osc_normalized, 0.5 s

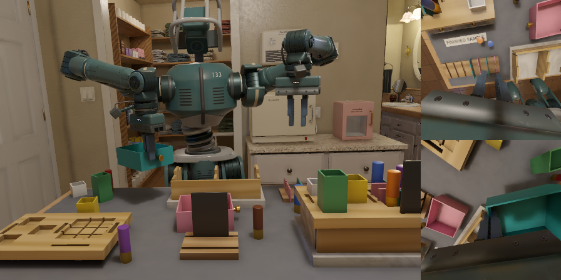R 468 -173 165, 0 1 -100, -77 -64 -1, 3. L 522 238 248, 0 0 -100, -49 -87 0, 20. Base. Camera 1341 -57 365, -98 7 -18, 8 100 -4

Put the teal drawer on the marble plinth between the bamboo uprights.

[-0.118, 0.153, 0.008, 0.000, -0.013, 0.551, 1.00, 0.000, 0.000, 0.000, 0.000, 0.000, 0.000, 0.63, 0.000, 0.000, 0.000]
